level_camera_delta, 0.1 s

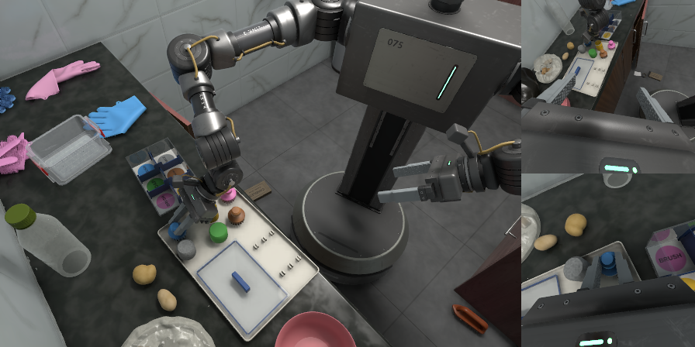R -220 801 406, -64 67 -37, -50 0 86, 25. L 265 565 381, -77 59 24, 53 38 76, 110. Camera 848, 0 81 58, 100 0 0

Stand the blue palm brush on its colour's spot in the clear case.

R500488500500500500496 L500500500
